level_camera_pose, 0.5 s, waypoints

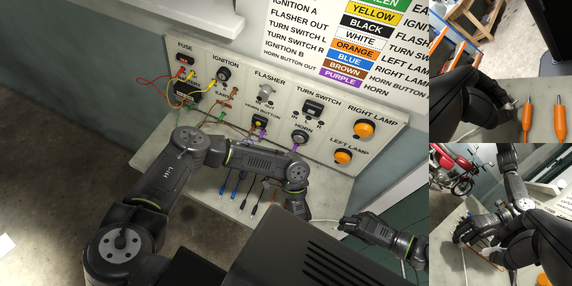R 334 734 205, -34 86 37, -73 -49 47, 4, tips 12 30 105, 20 47 105, 5 46 105, -9 36 47, -18 35 43. L 218 842 251, 0 100 0, -25 0 97, 7, tips 13 -28 104, 20 -47 105, 5 -48 105, -8 -34 53, -17 -33 48. Base. Camera 868, -1 84 54, 100 1 0
R584684301466586537427451547004t500500500i500500500m500500500r500500500l500500500 L555711313500600500475500597007t500500500i500500500m500500500r500500500l500500500 B500500500

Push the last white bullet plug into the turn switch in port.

R583683302466586537427451547000t500510497i499495498m500496498r500499500 L553696313501600500442500582000t501486495i499507497m499506497r500500497l500499497
